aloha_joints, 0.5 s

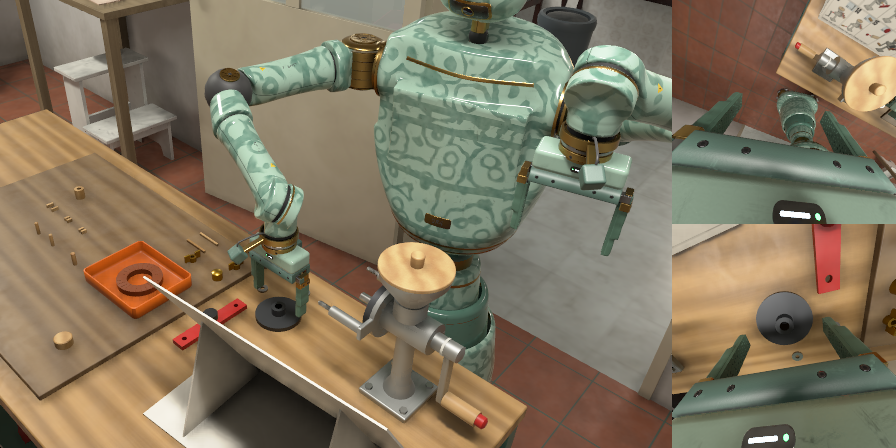R joints 97 36 -108 93 -116 86 47, 506 -188 52, 0 0 -100, -25 -97 0, 102. L joints 127 38 -95 73 163 -140 92, 528 266 379, 0 0 -100, 0 -100 0, 110. Torso joints 328. Base. Camera 1316 300 879, -74 -35 -57, -45 89 4
[2.213, 0.657, -1.663, 1.279, 2.843, -2.439, 1.598, 1.00, 1.697, 0.631, -1.879, 1.631, -2.026, 1.500, 0.824, 0.93, 0.328, 0.000, 0.000, 0.000]

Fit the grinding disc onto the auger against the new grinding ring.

[2.213, 0.658, -1.663, 1.280, 2.843, -2.439, 1.598, 1.00, 1.642, 0.619, -1.886, 1.596, -2.046, 1.453, 0.830, 0.40, 0.328, 0.000, 0.000, 0.000]
